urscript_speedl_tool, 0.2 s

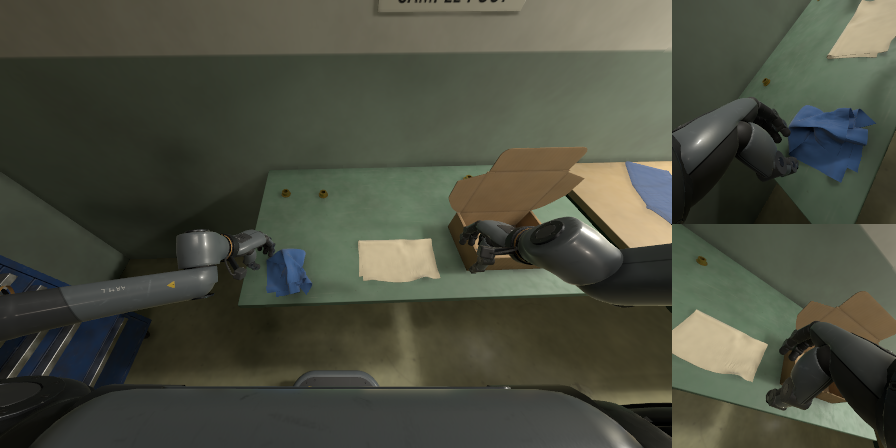R 321 463 271, -2 100 -1, 16 1 99, 60, tips 17 9 123, 27 85 125, 6 86 124, -16 85 121. L -217 583 325, 0 100 -1, -45 -1 -89, 34, tips 17 -21 123, 26 -72 124, 6 -72 125, -15 -72 121. Base. Head 0 52. Camera 684, 0 79 61, 100 0 0

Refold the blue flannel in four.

speedl(in_tool([0.000, 0.000, 0.000, 0.00, 0.00, 0.00]), a=5) # right
rq_move(97) # right
set_thumb([0.000, 0.000, 0.000]) # right
set_index([0.000, 0.000, 0.000]) # right
set_middle([0.000, 0.000, 0.000]) # right
set_ring([0.000, 0.000, 0.000]) # right
speedl(in_tool([0.027, 0.029, 0.036, -0.01, 0.00, -0.70]), a=5) # left
rq_move(163) # left
set_thumb([0.000, 0.000, 0.000]) # left
set_index([0.000, 0.000, 0.000]) # left
set_middle([0.000, 0.000, 0.000]) # left
set_ring([0.000, 0.000, 0.000]) # left
set_base([0.000, 0.000, 0.00])
set_head([0.00, 0.00])
